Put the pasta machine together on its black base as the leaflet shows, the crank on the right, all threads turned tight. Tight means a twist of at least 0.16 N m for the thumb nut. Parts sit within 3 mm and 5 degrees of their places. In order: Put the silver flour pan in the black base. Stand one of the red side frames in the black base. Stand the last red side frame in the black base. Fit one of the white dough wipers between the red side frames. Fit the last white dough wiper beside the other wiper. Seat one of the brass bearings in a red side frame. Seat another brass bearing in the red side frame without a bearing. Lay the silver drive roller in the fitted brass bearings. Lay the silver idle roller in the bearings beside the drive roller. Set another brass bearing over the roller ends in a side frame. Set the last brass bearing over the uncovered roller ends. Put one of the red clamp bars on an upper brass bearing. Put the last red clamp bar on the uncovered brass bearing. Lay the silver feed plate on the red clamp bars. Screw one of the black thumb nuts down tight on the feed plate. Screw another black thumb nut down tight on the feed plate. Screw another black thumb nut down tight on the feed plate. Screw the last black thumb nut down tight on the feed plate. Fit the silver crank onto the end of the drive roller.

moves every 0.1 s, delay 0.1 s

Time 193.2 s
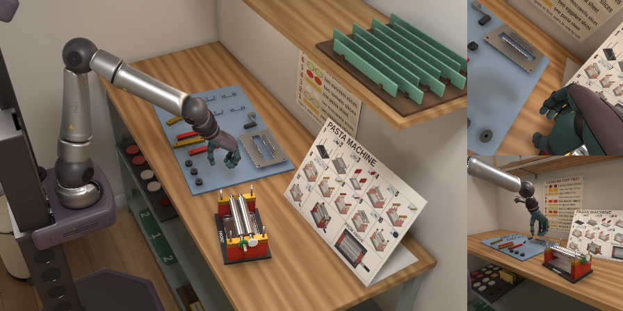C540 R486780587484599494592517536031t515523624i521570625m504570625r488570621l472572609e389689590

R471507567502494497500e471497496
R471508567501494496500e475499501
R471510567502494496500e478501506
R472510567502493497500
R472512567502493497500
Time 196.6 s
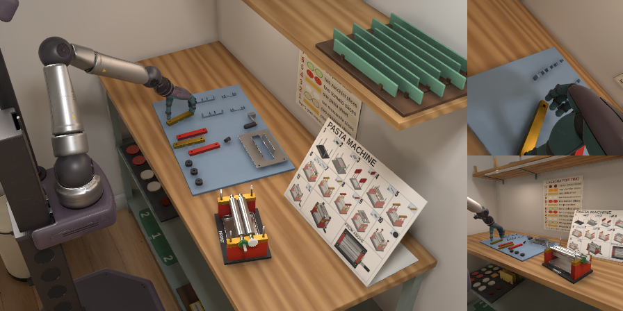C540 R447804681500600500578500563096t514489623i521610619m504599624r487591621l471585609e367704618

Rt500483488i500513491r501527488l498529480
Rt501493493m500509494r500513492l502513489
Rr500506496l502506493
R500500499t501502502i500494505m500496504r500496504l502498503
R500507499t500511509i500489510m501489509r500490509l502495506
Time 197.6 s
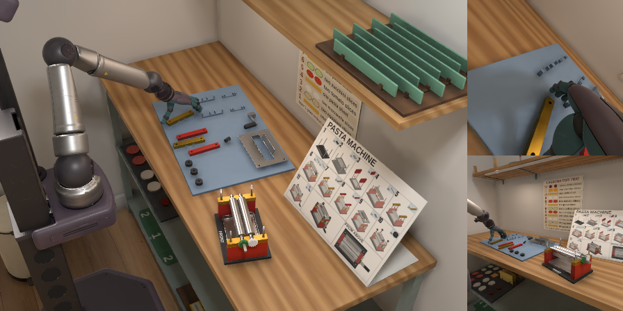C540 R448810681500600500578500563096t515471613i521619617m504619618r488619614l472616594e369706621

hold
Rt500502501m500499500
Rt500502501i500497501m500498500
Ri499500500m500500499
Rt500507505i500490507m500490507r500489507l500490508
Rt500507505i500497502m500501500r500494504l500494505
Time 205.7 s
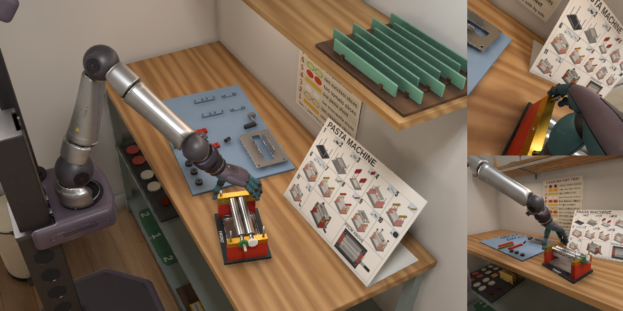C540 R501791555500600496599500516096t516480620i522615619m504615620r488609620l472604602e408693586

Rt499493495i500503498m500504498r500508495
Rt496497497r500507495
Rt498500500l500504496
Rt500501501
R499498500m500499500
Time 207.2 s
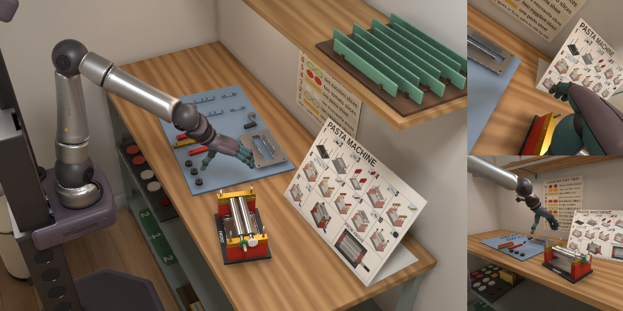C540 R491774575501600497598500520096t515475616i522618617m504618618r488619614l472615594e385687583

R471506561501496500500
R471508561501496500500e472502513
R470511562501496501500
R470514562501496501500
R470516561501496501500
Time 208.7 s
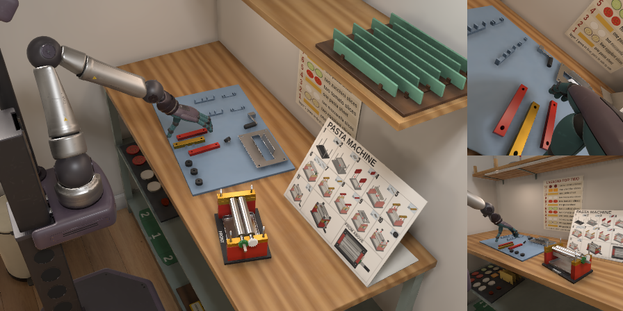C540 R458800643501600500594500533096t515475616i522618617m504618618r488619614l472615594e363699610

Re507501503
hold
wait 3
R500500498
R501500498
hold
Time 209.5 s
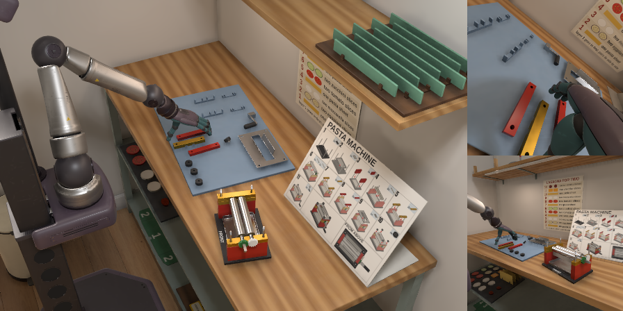C540 R458803643500600500594500534096t515475616i522618617m504618618r488619614l472615594e365699611

hold
hold
R500507499
R500515499
R500521499
R500520499
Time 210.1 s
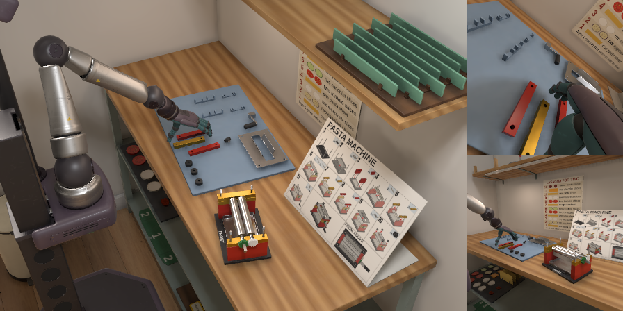C540 R458806644500600500594500534096t515475616i522618617m504618618r488619614l472615594e368699611

R499514499
hold
hold
hold
hold
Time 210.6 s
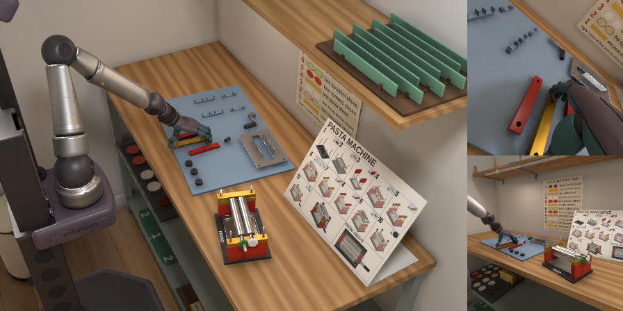C540 R458811644500600500594500534096t515475616i522618617m504618618r488619614l472615594e372699612

Rt500509505i500493504m500489506r500489507l500490508
Rt500511506
Ri500494504m500495503r500495503l500495504
Rt500496497i500495503m500494503r500497501l500498502
Rt500506502i499496501m500497501r500496501l500497502
Rt500513504i499494502m500496501
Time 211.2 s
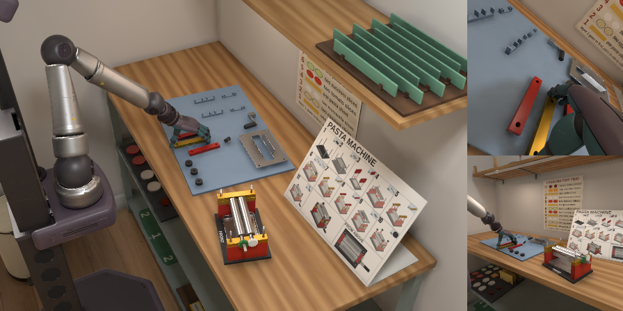C540 R458810644501600501594499534096t515480619i521612621m504612623r488609620l472606601e371699612

Rt500519506i500494502m500494501r500498501
Ri500492502m500493501
R500497498t501514503i500490503m500492501
R499489498t502514503
R499479499
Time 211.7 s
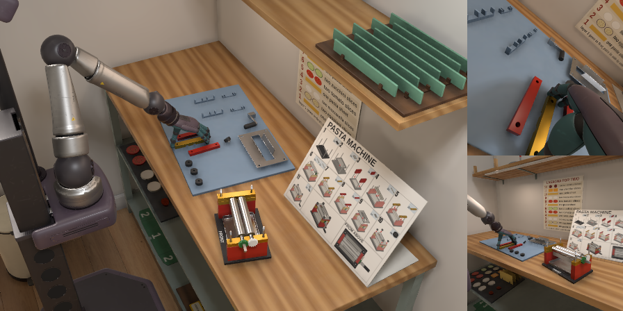C540 R458810643500600500594500534096t515485621i521612620m504612623r488606621l472604603e371699612

R499470499
R499471499t498512503i500490504
R500480499
R500490499
hold
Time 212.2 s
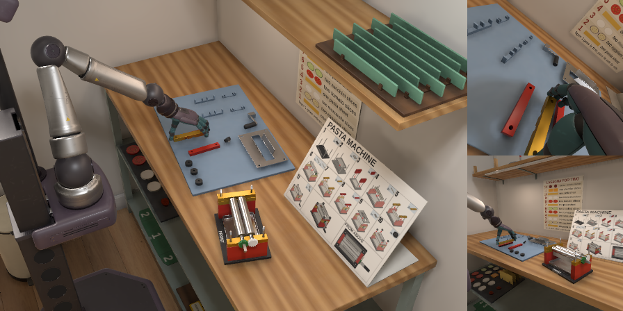C540 R458801644500600500594500534096t515485621i521612621m504612623r488606621l472604603e364699610

hold
hold
Re501499500
Re507494493
Re513489486
Re516487482
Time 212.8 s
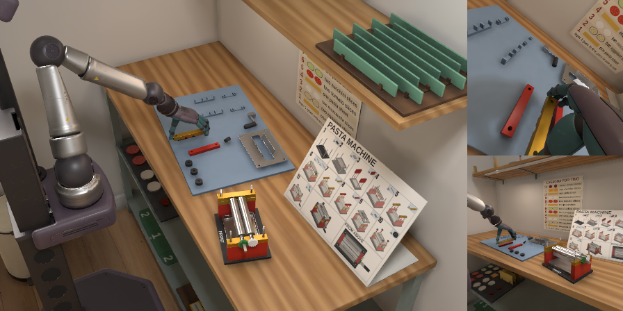C540 R458801644500600500594500534096t515485621i521612621m504612623r488606621l472604603e364699609

Re516489482
R500499499e515490483
Rt499511503i500489504m500492502e515491484
Re514492485
Re514493486
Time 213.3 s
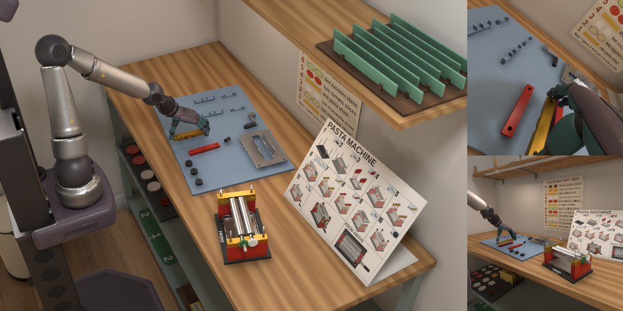C540 R458801643500600500594500534096t515484621i522611621m504611623r488606621l472604603e371694602

Re514493486
Re514494486
Re514494486
Re514495486
R500497496e513495484
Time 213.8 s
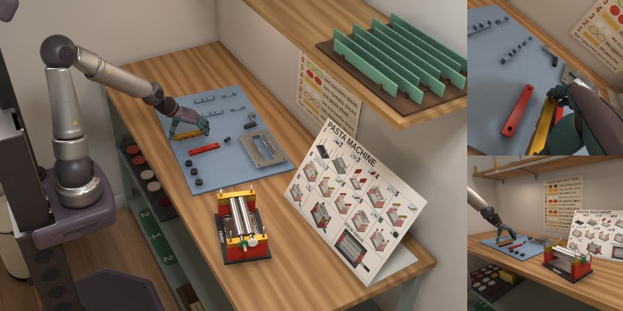C540 R458801644500600500594500534096t514483621i522611622m504610624r488606621l472604603e378690595

R503494488500501500500e511494481
R508489476e509492473
R514483461500502500500e508490463
R518478449501502500500
R520475442501502500500
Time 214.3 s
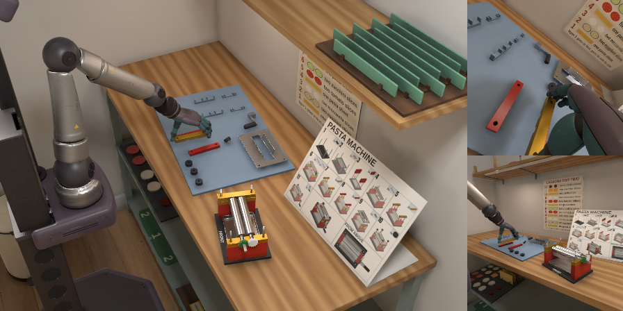C540 R462797633500600500595500532096t515483621i522611622m504610624r488606621l472604603e382687583

R521473439501502501500
R521473439500502501500
R522473438500502501500
R522473438501502500500
R522474438501502500500
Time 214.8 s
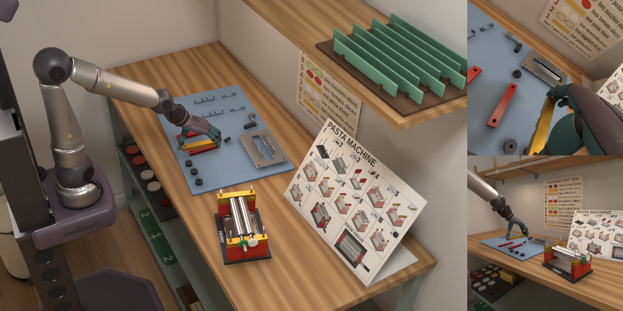C540 R471786609499600502596501529096t514483621i522611622m504610624r488606621l472604603e380685567

R522475438501502500500
R523477437501502501500
R523479437500502501500
R523481436500502501500t501513503m500494501
R523483436500502500500
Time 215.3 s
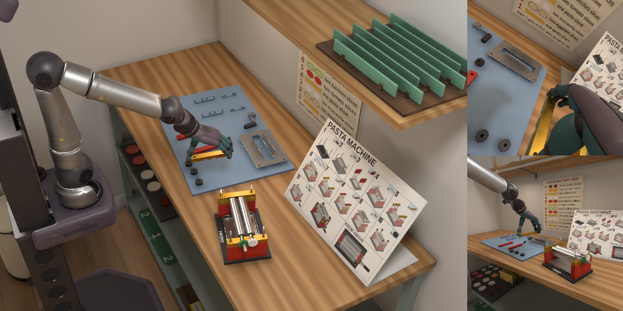C540 R481777583497600503596502526096t515483621i522611622m504610624r488606621l472604603e378685564

R524485435501503500500
R524487435
R524489435501503500500
R524492434t498511503i499488504m500492502
R523494434501503500500e553511517
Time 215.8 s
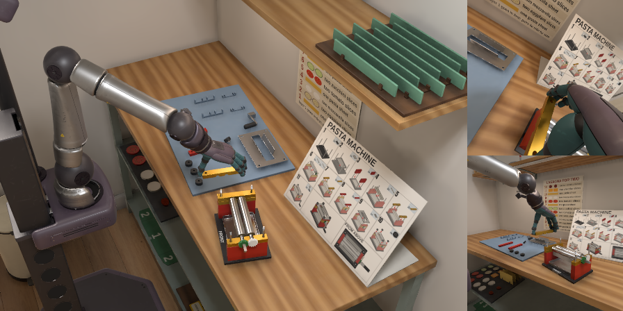C540 R490772559497600505597502523096t516484621i522612621m504611623r488606621l472604603e387686571

R523496434e557514510
R523497434501503501500t499513503i500490503m500494501
R523499434
R523501435501503501500
R522506436
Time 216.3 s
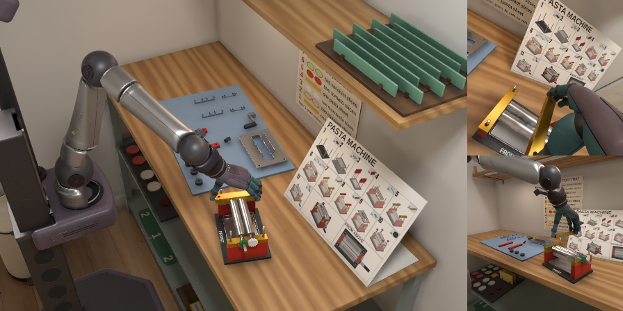C540 R502772530496600506598503519096t515484621i521611621m504611624r488606621l472604603e414693573

R520511443501502500500
R514518458
R508520476i500488503m500492501
R502515490500501499500
hold
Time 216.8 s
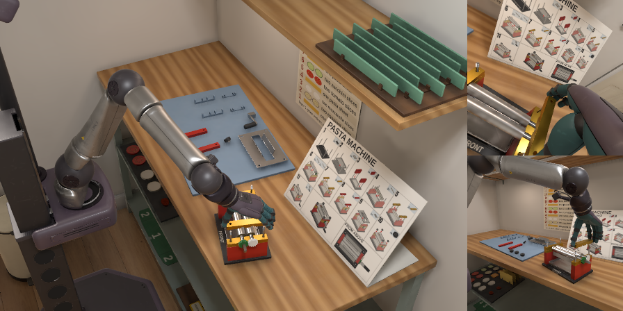C540 R508778514496600507598503518096t515484621i521611621m504611624r488606621l472604603e428700565

hold
hold
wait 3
R498498501
hold
hold
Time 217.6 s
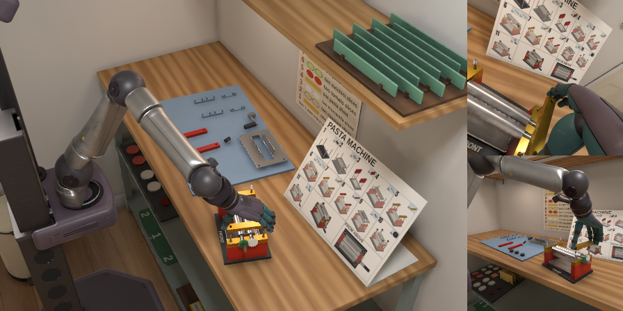C540 R508779514496600507598502517096t515484621i522611621m504611623r488606621l472604603e428700565

R498499501
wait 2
R499500501499500500500
R499501501
R499503501498500501500
R499504500
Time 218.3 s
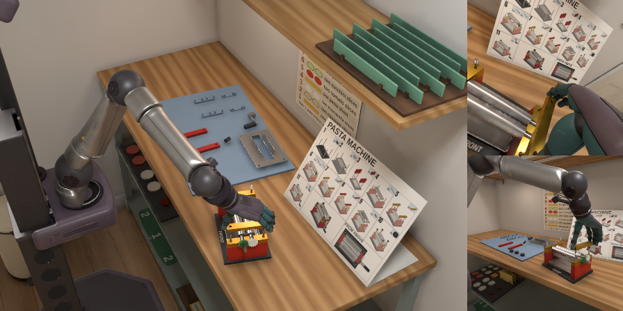C540 R508780514496600506599503517096t515484621i522611621m504611623r488606621l472604603e428700565

R499506500e505504503
R499508499
R499511500500500499500
R499513500499500499500
R499510500
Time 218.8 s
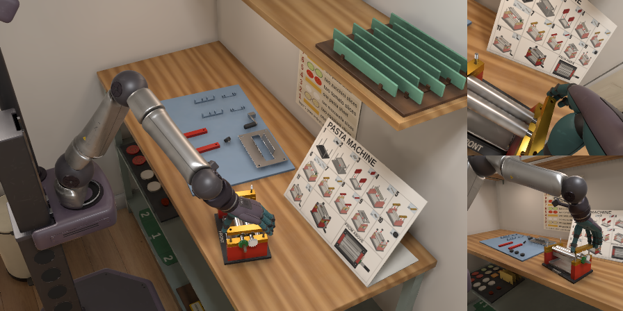C540 R508784514496600505598503517096t515484621i522611621m504611623r488606621l472604603e430701566

hold
hold
hold
hold
R498503501498500498500
R497508501497500496500
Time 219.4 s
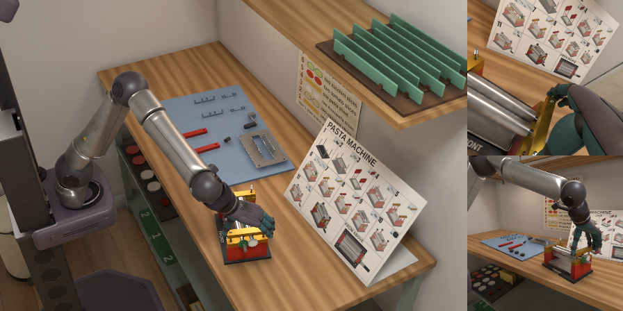C540 R508786514497600504599503517096t515484621i522611621m504611623r488606621l472604603e430702566

R497514501
R498517500
R499513500
hold
hold
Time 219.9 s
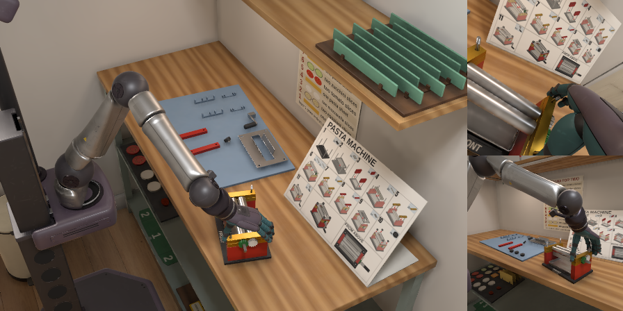C540 R508791514499600502599500517096t515484621i522611621m504611623r488606621l472604603e430702566

hold
R499501500t500506502i500494502m500496501
Rt501500500i500500501m500499500
R499500500t500498499i500502499m500502499r500502499l500502499
Rt500497497i500504497m500504497r500505498l500504497
Rt499493496i500507494m500507495r500512493l501508495
Rt500492495r500509495
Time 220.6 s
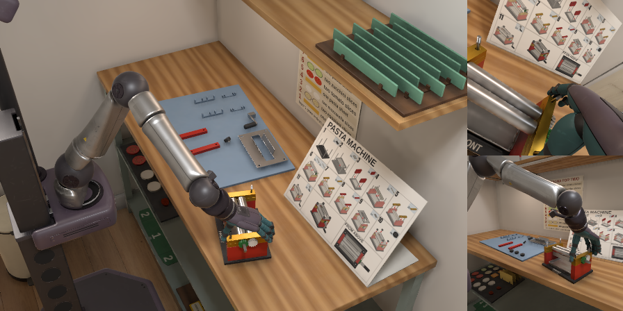C540 R508791514499600502599500517096t516481619i522615619m504615621r488610620l472605601e430702566

Rt498496498i500501500m500503498r500507496
Rt500499499l499504497
Rt500501500m500499500l499504497
Rl499504497
R498495500l499504497
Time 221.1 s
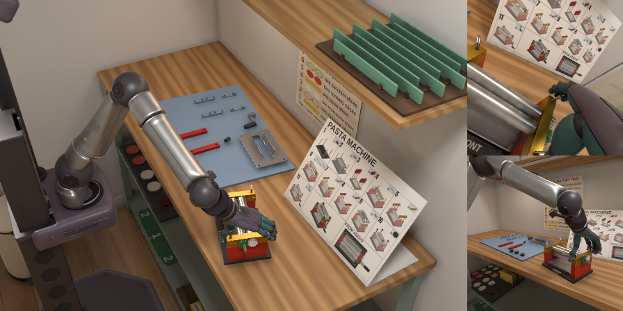C540 R508791514500600502599500517096t515476616i522618617m504619618r488619615l472613596e430702565

R498490500
R498477501
R498462504
R495456515500499500500e478486514
R489460533499498500500e468481521
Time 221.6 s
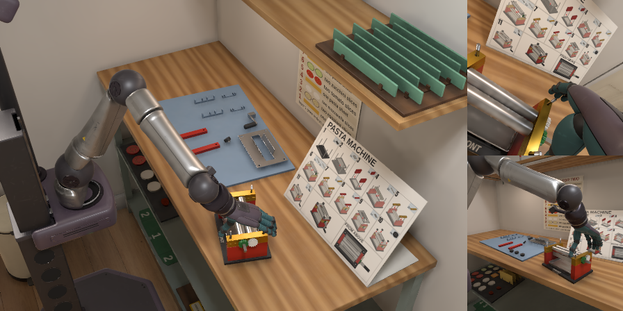C540 R507783515500600502599500517096t515476616i522618617m504618618r488619615l472615594e426699567

R484472551500497500500e459479525
R481484562500496500500e453479523
R480493567500496500500e451481518
R480499568500496500500e451483513
R480502568500495500500e452485507
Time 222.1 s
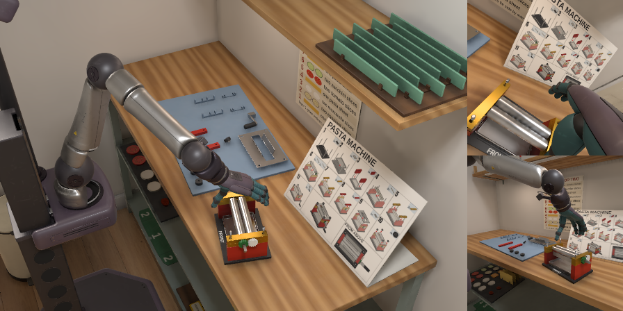C540 R502774533500600501598500521096t515476616i522618617m504618618r488619615l472615594e411692575

R479503567500495500500e454488502
R479505567500495500500
R480506567500496500500
R480508567500496500500
R480510567500496500500
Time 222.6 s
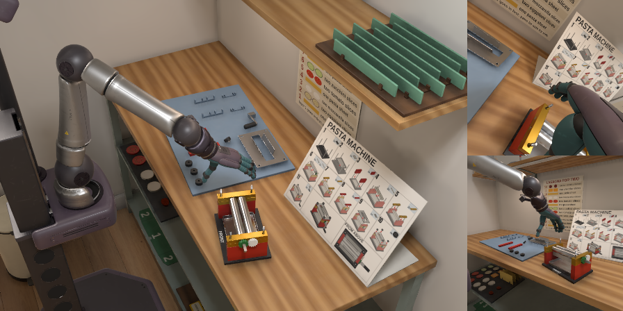C540 R493776561500600501596500527096t515476616i522618617m504618618r488619615l472615594e392687576

R480512566500496500500
R480514566500496500500
R481516565500496500500
R481517565500495500500
R481519565500496500500
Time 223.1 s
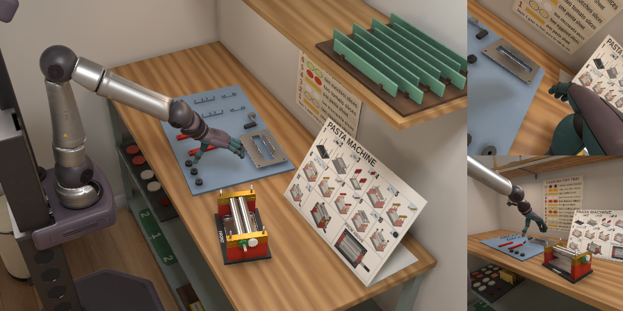C540 R485782592500600500594500533096t515476616i522618617m504618618r488619615l472615594e384686573

R481520565500496500500e501503522
R480521565500496500500e501504529
R481520564501496500500e501506534
R481523562501496500500
R483527558501496500500
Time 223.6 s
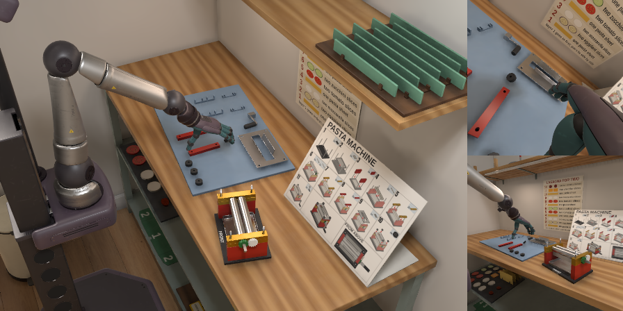C540 R477790616500600500593500538096t515476616i522618617m504618618r488619615l472615594e384687582

R485532547500497500500
R490533530
R494527515
R498516504
hold
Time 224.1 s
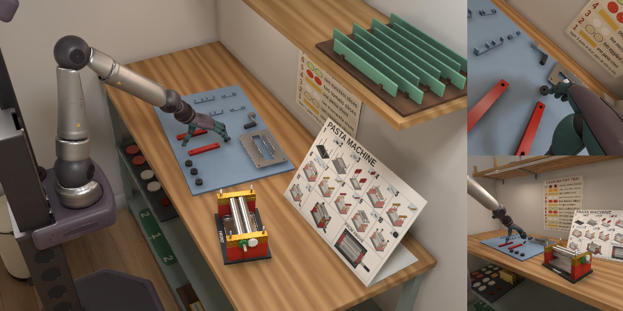C540 R472803634500600500591501541096t515476616i522618617m504618618r488619615l472615594e388691596

hold
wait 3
R500499498
R501499498
hold
R500499498
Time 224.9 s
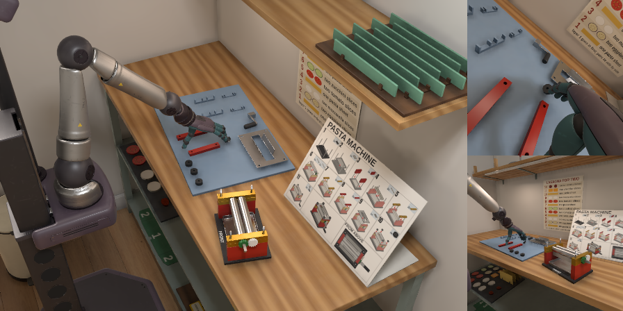C540 R472804634500600500591500541096t515476616i522618617m504618618r488619615l472615594e389691596

hold
hold
R498507498
R497514498
R497520498
R498520498
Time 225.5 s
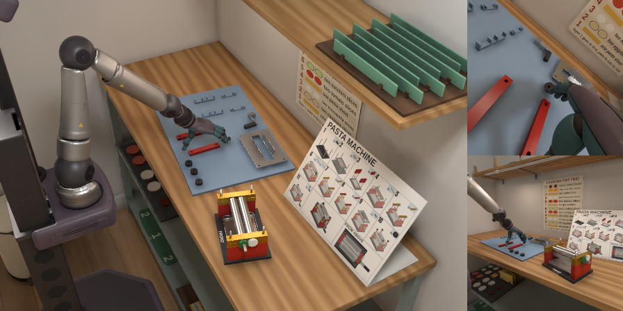C540 R472806634500600500591500541096t515476616i522618617m504618618r488619615l472615594e390692596

R499514498
hold
hold
R499500499
hold
hold
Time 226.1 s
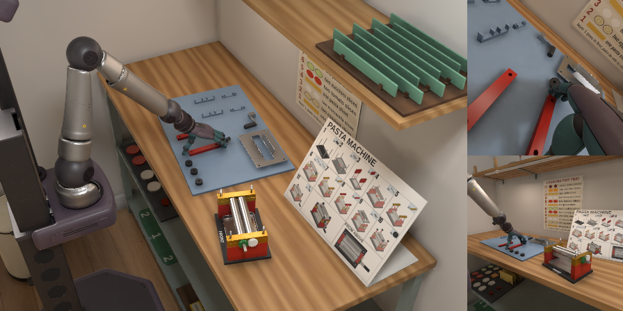C540 R471811634500600500591500541096t515476616i522618617m504618618r488619615l472615594e395693596

Rt500508505i499494504m500489507r500489507l500490507
Rt500511507
Ri500493504m500494503r500493504l500494504
Rt500502501m500497500r500495501l500499501
Rt500500498i500494502m500496500
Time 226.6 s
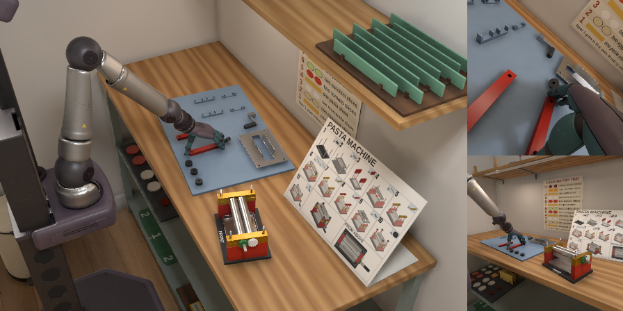C540 R472811634500600500591500541096t515482621i521613621m504613622r488608621l473603603e395692596

Rt500505500i500492502m500496500
Rt501509502i499492503m500495501
Rt501510503
R499496498t500510503i499490504m500493503r500498501l500498501
R499488499t499509502i500488505m500492503
